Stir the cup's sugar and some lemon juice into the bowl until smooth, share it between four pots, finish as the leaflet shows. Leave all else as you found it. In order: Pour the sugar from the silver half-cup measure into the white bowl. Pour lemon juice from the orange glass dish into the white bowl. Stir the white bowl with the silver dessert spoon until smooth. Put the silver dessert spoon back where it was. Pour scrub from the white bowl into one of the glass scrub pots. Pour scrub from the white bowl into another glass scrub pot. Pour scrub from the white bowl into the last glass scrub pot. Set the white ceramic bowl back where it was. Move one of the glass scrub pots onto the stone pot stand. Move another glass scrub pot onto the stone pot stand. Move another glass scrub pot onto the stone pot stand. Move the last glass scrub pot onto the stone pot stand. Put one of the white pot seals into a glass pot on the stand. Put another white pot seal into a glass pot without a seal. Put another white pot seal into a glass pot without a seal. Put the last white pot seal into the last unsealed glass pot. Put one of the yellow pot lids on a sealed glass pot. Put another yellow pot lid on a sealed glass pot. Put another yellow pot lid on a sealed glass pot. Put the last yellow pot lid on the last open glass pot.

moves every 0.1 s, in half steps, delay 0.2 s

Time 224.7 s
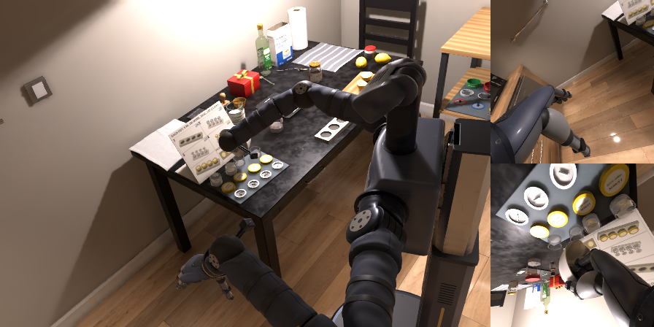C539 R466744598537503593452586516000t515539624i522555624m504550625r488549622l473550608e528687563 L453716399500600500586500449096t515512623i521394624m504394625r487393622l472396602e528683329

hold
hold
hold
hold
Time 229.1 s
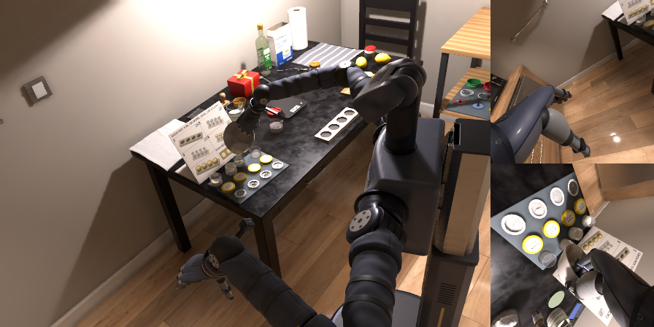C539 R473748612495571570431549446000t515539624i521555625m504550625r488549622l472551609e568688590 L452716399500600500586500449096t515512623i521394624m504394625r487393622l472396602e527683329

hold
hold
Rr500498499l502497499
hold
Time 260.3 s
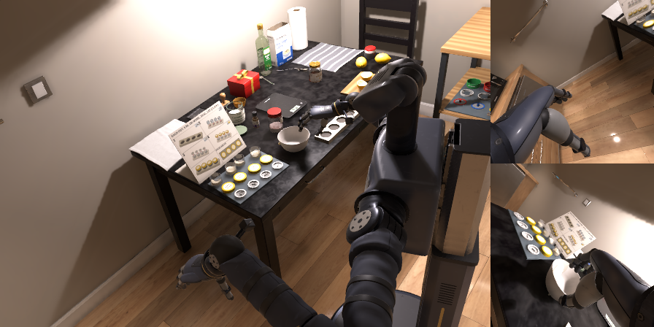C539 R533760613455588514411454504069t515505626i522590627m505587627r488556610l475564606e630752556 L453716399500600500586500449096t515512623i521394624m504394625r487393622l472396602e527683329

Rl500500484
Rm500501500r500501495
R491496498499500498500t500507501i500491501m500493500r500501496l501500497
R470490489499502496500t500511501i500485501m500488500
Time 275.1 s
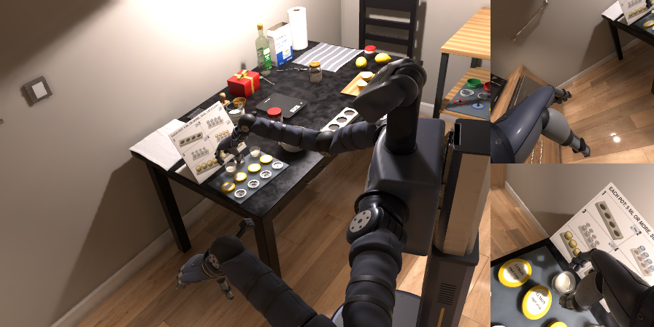C539 R447772589500600500406500534060t515509625i524584625m506585626r490540566l479539560e545740561 L453716399500600500586500449096t515512623i521394624m504394625r487393622l472396602e527683329

R502508499
R502504499
hold
hold
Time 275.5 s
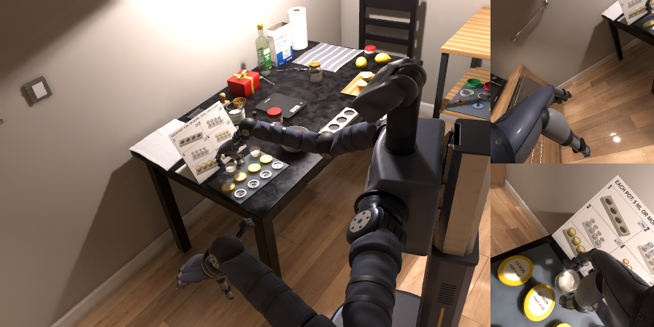C539 R447775589500600500406500534060t515509625i524584625m506585626r490540566l479539560e546741560 L452716399500600500586500449096t515512623i521394624m504394625r487393622l472396602e527683329

hold
hold
hold
Rt500503500i500496500m500496500
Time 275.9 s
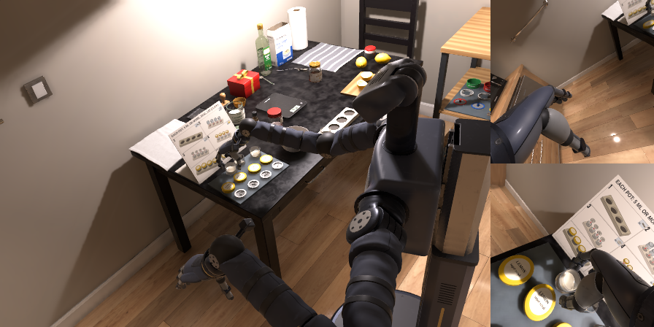C539 R447776589500600500406500534060t515509625i524584625m506585626r490540566l479539560e546741560 L452716399500600500586500449096t515512623i521394624m504394625r487393622l472396602e527683329

Rt500511500i500488500m500488500
Rt500511500i500488500m500488500
Rt500501500i500499500m500499500
Rt501506499i499498500m500498499r500500499l500500499
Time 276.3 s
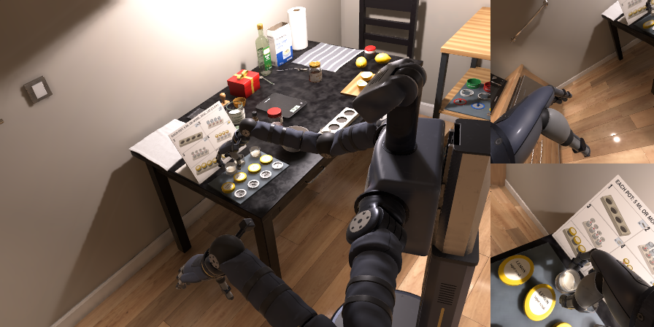C539 R447776589500600500406500534053t515512625i524580626m506580626r490540566l479539560e546741560 L452716399500600500586500449096t515512623i521394624m504394625r487393622l472396602e527683329

Rt501513498i499495499m500495498r500500497l500500497
Rt501518496i499491498m500491497l501500497
Rt501516497r500500497
Rt501517497i499490498m500491498r500500497l501501497
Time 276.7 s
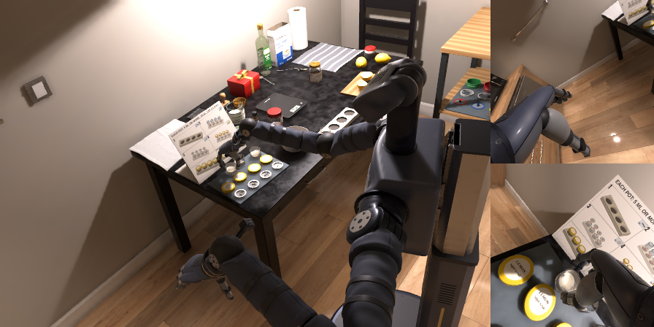C539 R447776589500600500406500534042t515518624i523576626m506575625r490540564l479539558e546741560 L453716399500600500586500449096t515512623i521394624m504394625r487393622l472396602e527683329

hold
R500496500r500500497
R501480502r500500497l500500498
R505458503
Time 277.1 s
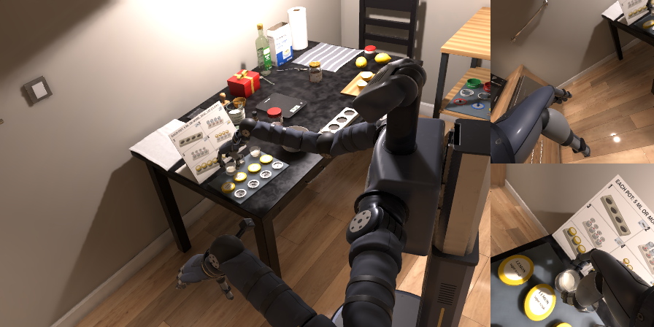C539 R447776589500600500406500534041t515518624i524575625m507574625r491540561l479540555e546741560 L452716399500600500586500449096t515512623i521394624m504394625r487393622l472396602e527683329

R519436509
R538424519500502500500r499501498l500501498
R562440531500504500500
R583468540498504499500
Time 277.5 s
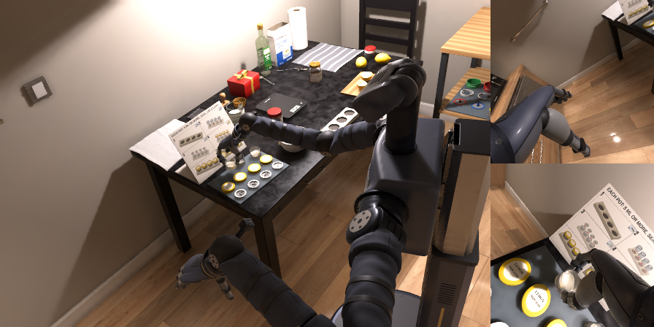C539 R449768590500600500406500534041t515518624i523575625m507574625r491540558l479540553e546740562 L452716399500600500586500449096t515512623i521394624m504394625r487393622l472396602e527683329

R593484546498504499500
R596488549r500502499l500501499
R595490547500504500500
R595490547499504498500
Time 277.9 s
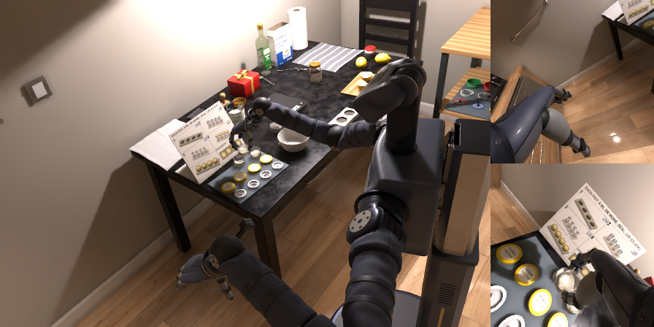C539 R465758598500600500407500537041t515518624i523575625m507574625r490541557l479541551e558741570 L452716399500600500586500449096t515512623i521394624m504394625r487393622l472396602e527683329

R595490547499504498500
R595490547499504498500
R595492547500504500500
R593492548500504500500
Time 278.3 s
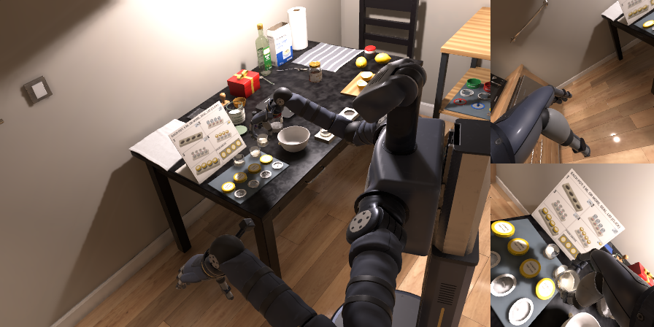C539 R486756608500600500408500540041t515518624i523575625m507574625r490543556l478542550e576743576 L452716399500600500586500449096t515512623i521394624m504394625r487393622l472396602e527683329

R593494546499504498500
R593496546499504498500e567496503
R595498547
R595498547499504498500
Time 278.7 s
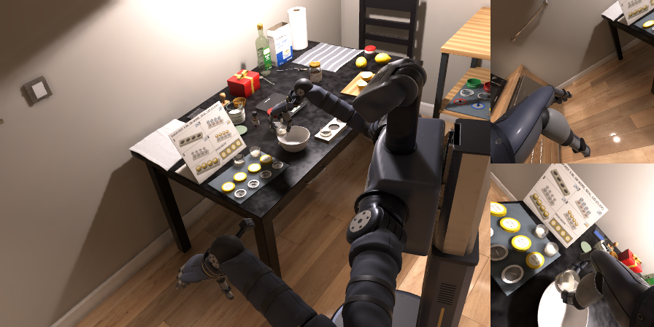C539 R507755618500600500410500543041t515518624i523575625m507574625r490543556l478542550e593742579 L453716399500600500586500449096t515512623i521394624m504394625r487393622l472396602e527683329

R593500548499506498500
R593504546
R593512546500504500500
R593518546500504500500
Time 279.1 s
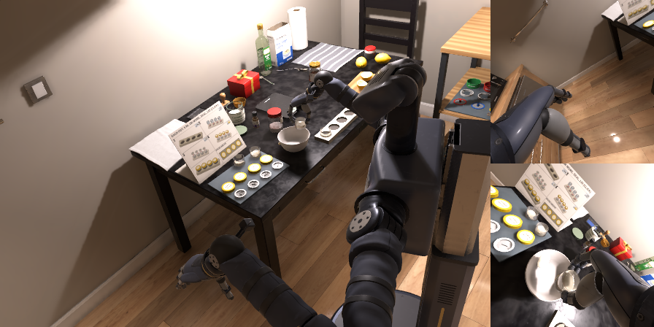C539 R527754628500600500411500546041t515518624i523575625m507574625r490543556l478542550e607741578 L453716399500600500586500449096t515512623i521394624m504394625r487393622l472396602e527683329

R593524546499504498500
R590528544499504498500
R581540541499504498500
R569550534
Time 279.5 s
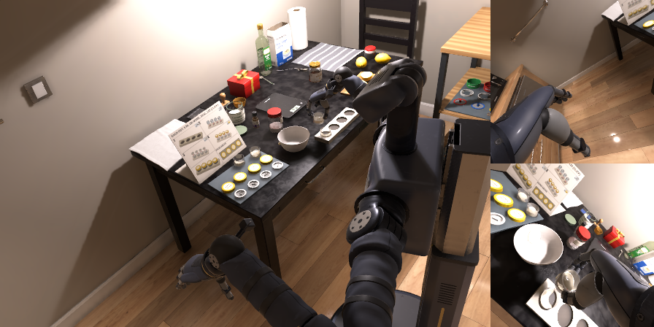C539 R548758638500600500412500548041t515518624i523575625m507574625r490543556l478542550e616743574 L453716399500600500586500449096t515512623i521394624m504394625r487393622l472396602e527683329

R542548520502502499500
R517536508502502499500
R504518501
R500504500
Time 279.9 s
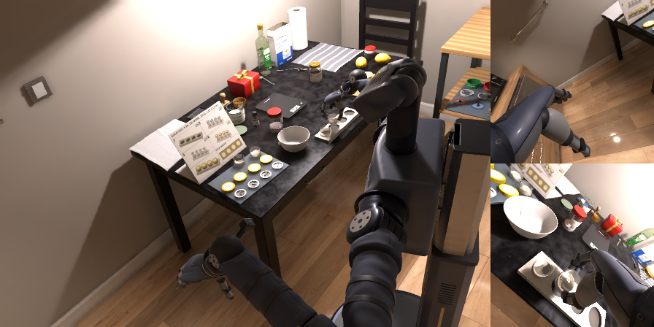C539 R562768645500600500413500550041t515518624i523575625m507574625r490543556l478542550e620745570 L453716399500600500586500449096t515512623i521394624m504394625r487393622l472396602e527683329

hold
hold
hold
hold
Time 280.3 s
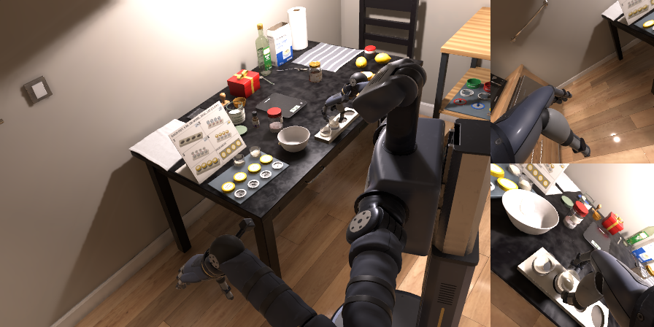C539 R563770645500600500414500550041t515518624i523575625m507574625r490543556l478542550e621746570 L453716399500600500586500449096t515512623i521394624m504394625r487393622l472396602e527683329

hold
hold
hold
R501502502
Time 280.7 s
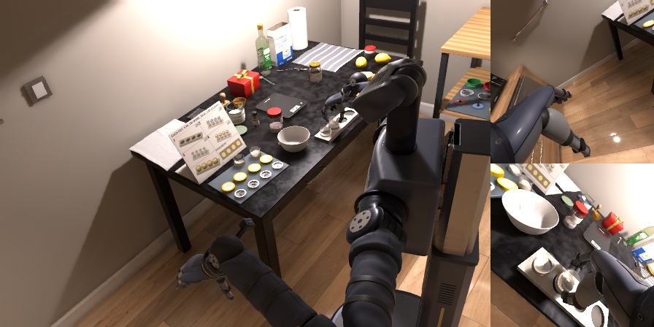C539 R563770645500600500414500550041t515518624i523575625m507574625r490543556l478542550e621746570 L453716399500600500586500449096t515512623i521394624m504394625r487393622l472396602e527683329

R499506502
R499512502
R498518501
R500516500
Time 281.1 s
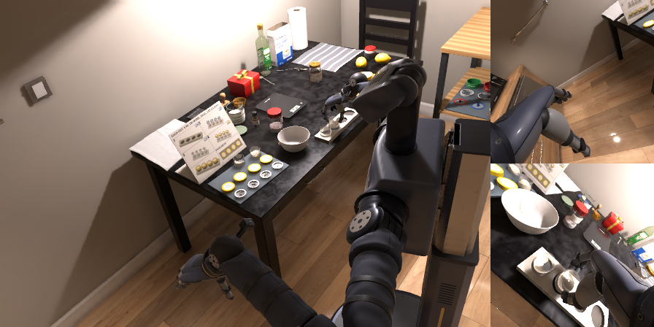C539 R562771646500600500414500550041t515518624i523575625m507574625r490543556l478542550e620746570 L453716399500600500586500449096t515512623i521394624m504394625r487393622l472396602e527683329

R500512500
hold
hold
Rt500518496i500492499m499492498
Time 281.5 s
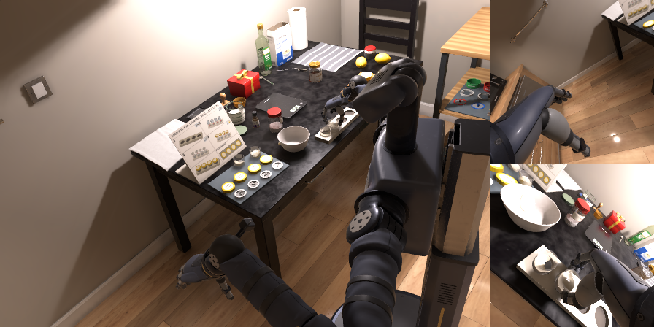C539 R562774646500600500414500550041t515518624i523574625m507574625r490543556l478542550e620747569 L453716399500600500586500449096t515512623i521394624m504394625r487393622l472396602e527683329

hold
hold
R500500500t500512498i499494499m500494499
Rt500503500i500498500m500498500
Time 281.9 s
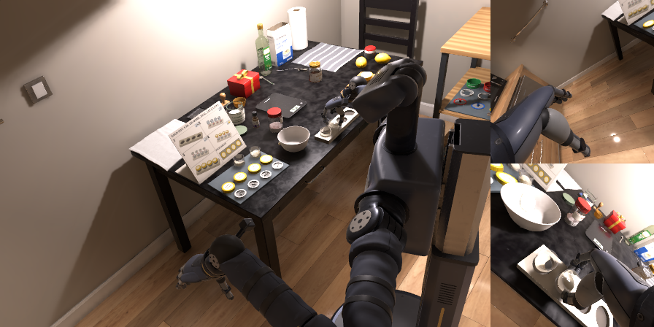C539 R562774646500600500414500550041t515518624i524575625m506574625r490543556l478542550e620747569 L453716399500600500586500449096t515512623i521394624m504394625r487393622l472396602e527683329

Rt500499500i500501500m500501500
Rt500498500i500502500m500502500
Rt500497500i500504500m500503500
Rt500496500i500505500m500505500
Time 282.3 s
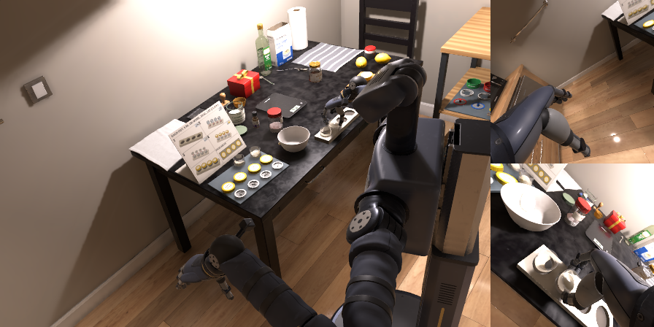C539 R562774646500600500414500550043t514517624i524575625m506575626r490543556l478542550e620747569 L453716399500600500586500449096t515512623i521394624m504394625r487393622l472396602e527683329

Rt501493500i500507500m500508500r500498503l500499501
Rr500498506l501498505
Rt500497500r500499505l500498504
Rt500499500i499501500r500500503l501499506
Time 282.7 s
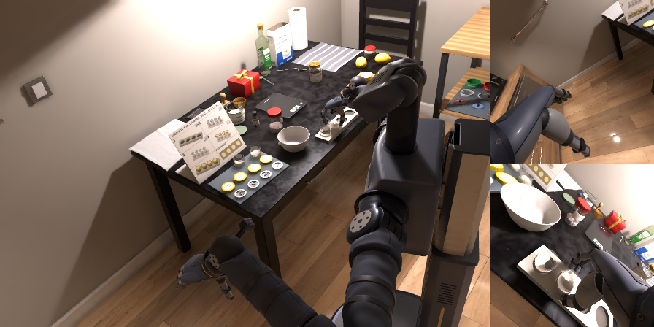C539 R562774646500600500414500550056t515511624i524582625m506582626r490541557l478541551e620747569 L453716399500600500586500449096t515512623i521394624m504394625r487393622l472396602e527683329

Rr500500502
Rr500500502l500500504
R500498500r500500502l500500502
R500488500r500500502
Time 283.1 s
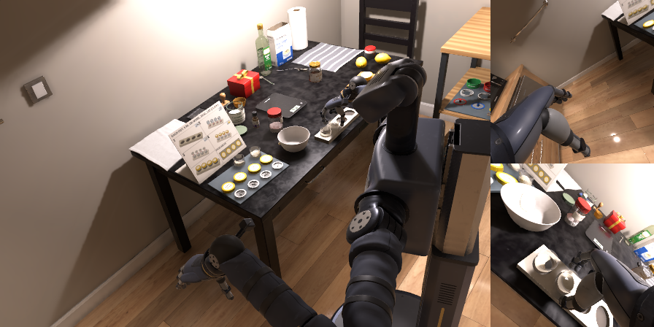C539 R562774646500600500414500550060t515509624i524584625m506584625r490541562l479539557e620747569 L453716399500600500586500449096t515512623i521394624m504394625r487393622l472396602e527683329

R500476500r500500502
R500466500r500500502l500500501
R500462500
R500468500
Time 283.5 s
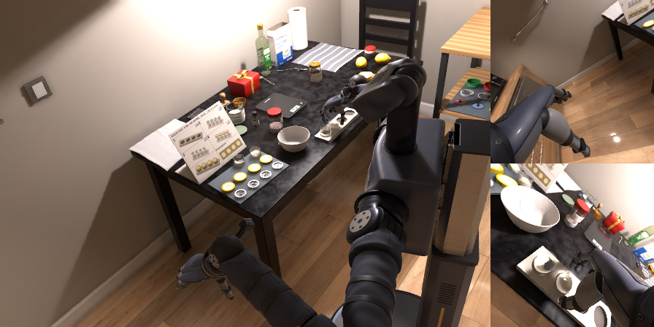C539 R562772646500600500414500550060t515509624i523584625m506584625r490541564l479539559e620746570 L453716399500600500586500449096t515512623i521394624m504394625r487393622l472396602e527683329

R500478500
R500488500
hold
hold
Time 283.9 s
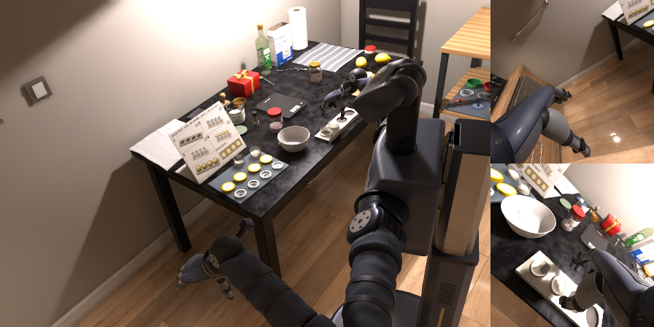C539 R562765646500600500414500550060t515509624i523584625m506584625r490541566l478539560e620743572 L453716399500600500586500449096t515512623i521394624m504394625r487393622l472396602e527683329

hold
hold
hold
hold
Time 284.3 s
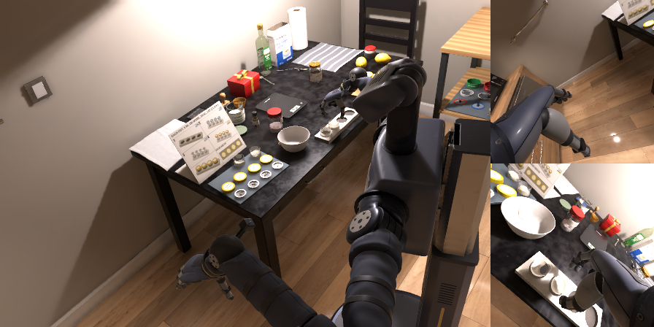C539 R562765646500600500414500550060t515509624i523584625m506584625r490541566l478539560e620743572 L453716399500600500586500449096t515512623i521394624m504394625r487393622l472396602e527683329

hold
R475496490500498500500
R447488479
R423482468500496500500
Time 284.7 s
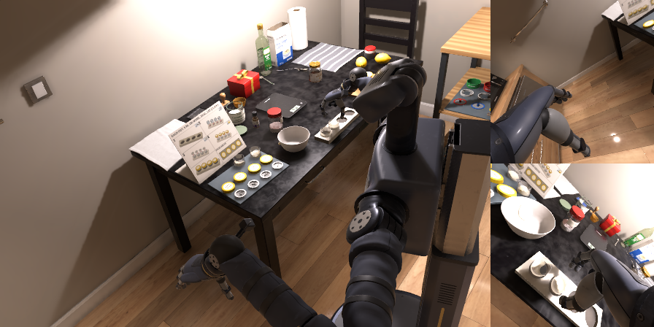C539 R562765646500600500414500550060t515509624i523584625m506584625r490541566l478539560e620743572 L453716399500600500586500449096t515512623i521394624m504394625r487393622l472396602e527683329

R407478460500496500500
R400478458500496500500
R402482458501496502500
R402490458501494502500
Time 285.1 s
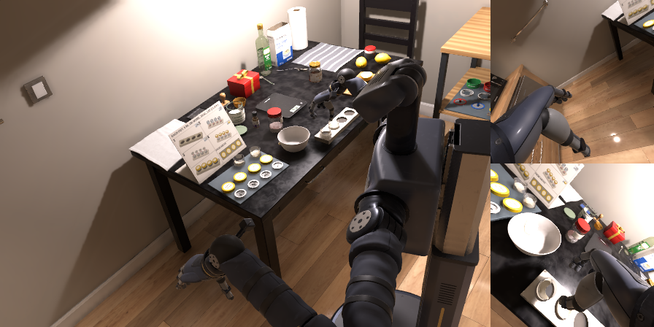C539 R547761639501600500412501548060t515509624i523584625m506584625r490541566l478539560e615743574 L453716399500600500586500449096t515512623i521394624m504394625r487393622l472396602e527683329

R399496456e440504510
R398500457498496501500
R398502457499494502500
R400500458501494502500
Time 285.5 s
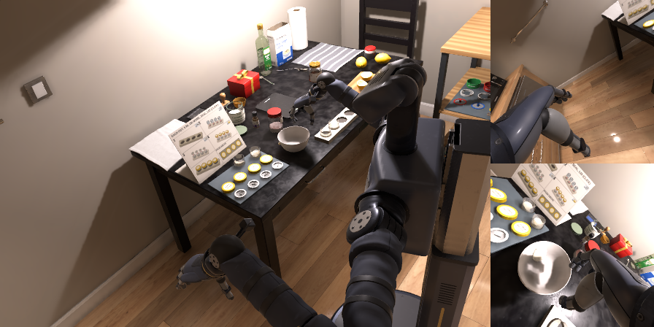C539 R525759630501600500411500545060t515509624i523584625m506584625r490541566l478539560e605742578 L453716399500600500586500449096t515512623i521394624m504394625r487393622l472396602e527683329

R399500456501494502500
R399502456501496502500
R399506456501496502500
R400510458500496500500
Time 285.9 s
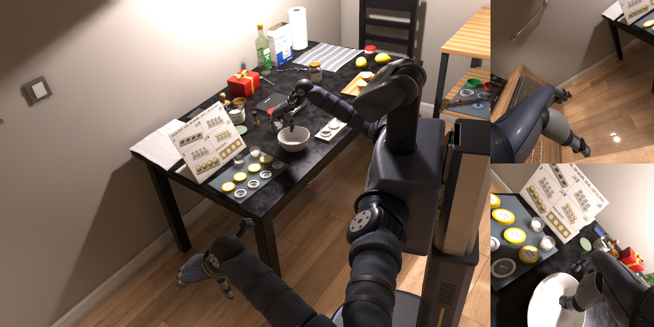C539 R500759620500600500409500541060t515509624i523584625m506584625r490541566l478539560e585742578 L453716399500600500586500449096t515512623i521394624m504394625r487393622l472396602e527683329

R400514458500494500500
R402514458
R402516458501496502500
R402516458502496501500
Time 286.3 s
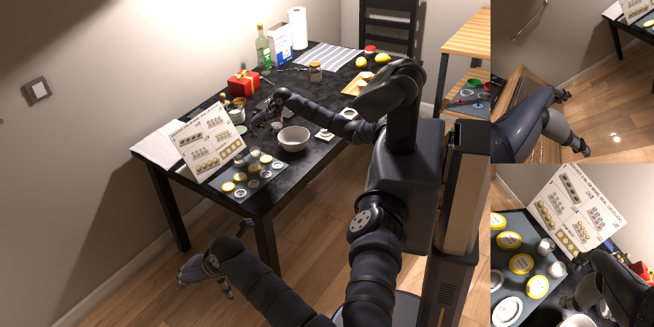C539 R481761612501600499407501538060t515509624i523584625m506584625r490541566l478539560e571742575 L453716399500600500586500449096t515512623i521394624m504394625r487393622l472396602e527683329

R407516460502496501500
R437522473501496502500
R472526487
R493518498
